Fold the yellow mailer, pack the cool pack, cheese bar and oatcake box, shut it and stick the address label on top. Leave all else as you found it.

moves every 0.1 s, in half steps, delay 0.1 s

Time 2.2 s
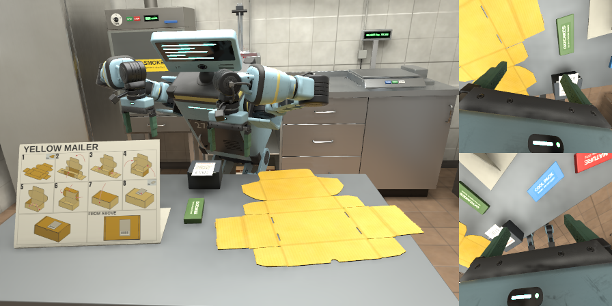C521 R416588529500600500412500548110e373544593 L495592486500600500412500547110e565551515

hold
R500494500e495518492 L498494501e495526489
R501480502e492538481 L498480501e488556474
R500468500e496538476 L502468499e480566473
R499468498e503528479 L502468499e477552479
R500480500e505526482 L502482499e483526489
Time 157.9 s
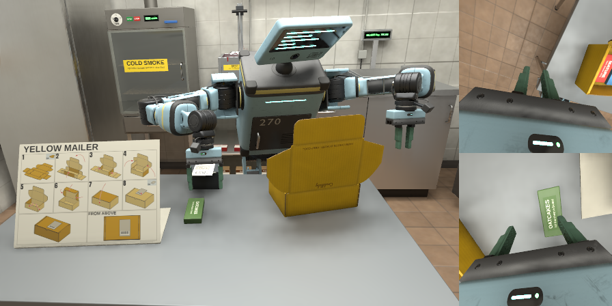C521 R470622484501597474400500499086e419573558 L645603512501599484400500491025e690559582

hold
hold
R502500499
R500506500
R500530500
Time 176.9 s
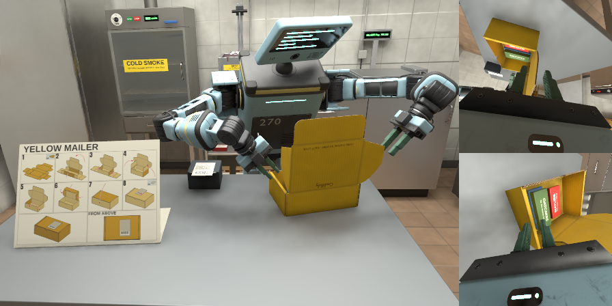C521 R532618497563577512575436514020e438585539 L616598487437577489519502402034e679562564

R502526503 L468536492503502501500
R501520502 L470538494503502501500
R500518500 L472534494503500501500
R500514500 L483522497503500501500
hold
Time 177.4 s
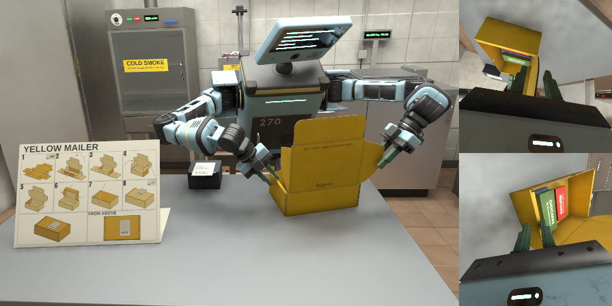C521 R532623498564576511575435514021e437587540 L609607486436577492518505402034e676566559

R500512500501500502500
L501500497500500500495
hold
hold
L500500500500500500495
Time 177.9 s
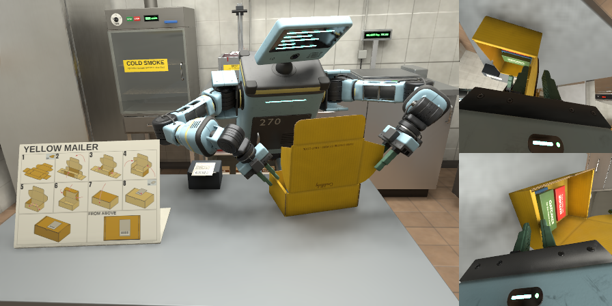C521 R532623498564576512575435514021e437587540 L609608486436577493518506402029e676566559

hold
L499500498500500500495
hold
L499500498500500500495
L502500499
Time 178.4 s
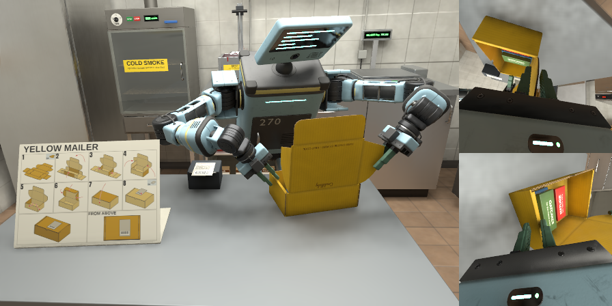C521 R532623498564576512574435514021e437587540 L608607486436577493518506402014e676566559

L502500499500500500496
hold
L499502498500500500497
hold
L500502500500500500497
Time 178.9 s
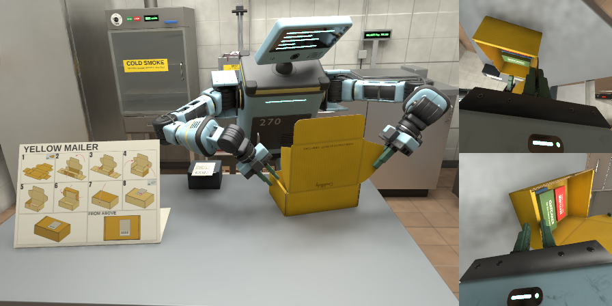C521 R532623498564576512574435514021e437587540 L609607486436577492518505402004e676566559

hold
hold
L500502500503500501504
hold
L498502501500498500500
L497502507500486500500
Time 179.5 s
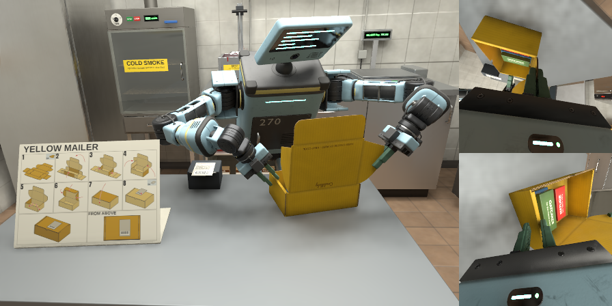C521 R532623498564576512574435514021e437587540 L609607486436577491519505402003e676566560

L495502510499472498500
L494502513497466499500
Re500502500 L493502514497464499500e525478534
L493502514497464499500
L493502514499464498500
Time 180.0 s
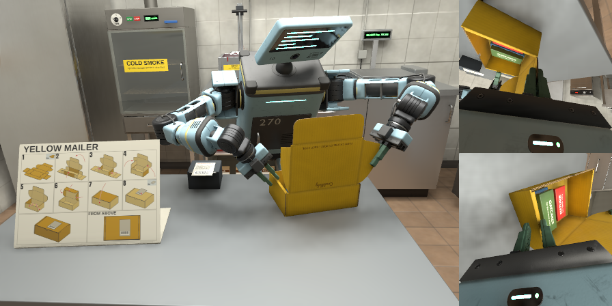C521 R532623498564576512574435514021e437587540 L607607490443577470548501412003e682561568

L492502513499464498500
L492502513502464499500
L490502511502464499500
L489504509502464499500
L489504509503464501500
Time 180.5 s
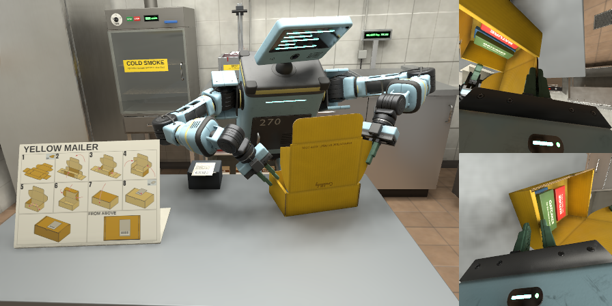C521 R532623498564576512574435514021e437587540 L605607493457576451574499433003e684556572

L488504508504464499500e487480487
L488504508504464499500e481478481
L487504509504464499512
L480508510504464499500
L473510513504464499523
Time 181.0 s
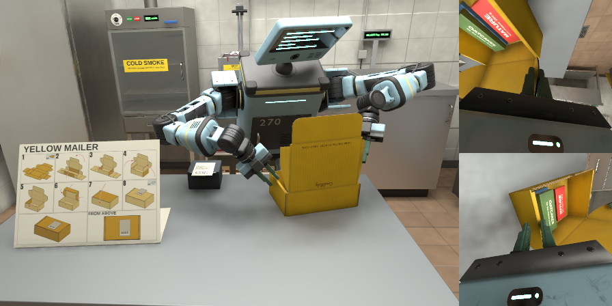C521 R532623498564576512575435514021e437587540 L601608495475576440592500461015e679552567

L463508512503464501500
L454508511501464502500
L447508506500466500500e428482437
L441508501502468499500e420484435
L438504485503476501500e417488442
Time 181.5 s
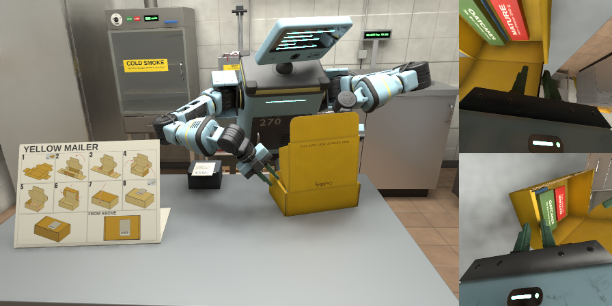C521 R532623498564576512575435514021e437587540 L590609497496576435600500493030e664548553

L440504474503484501500
L452500460500492500500
L468502451
L483502449
L494500454
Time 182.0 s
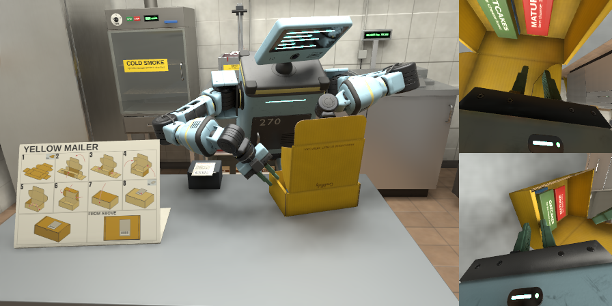C521 R532623498564576512575435514021e437587540 L580610487501577436600499501030e650549544

L499500472
hold
hold
hold
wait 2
L499502496
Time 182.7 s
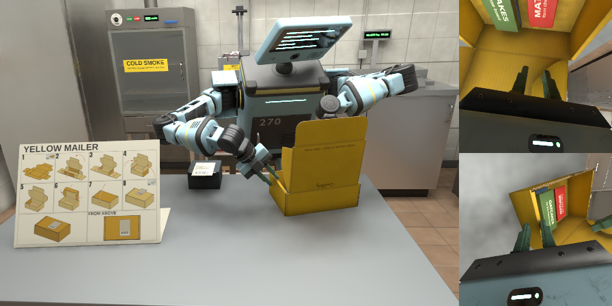C521 R532623498564576512575435514021e437587540 L579610484500577436600500500030e650550543

hold
hold
hold
L508498542500492500500e508484509
L518494586500486500500e515474516
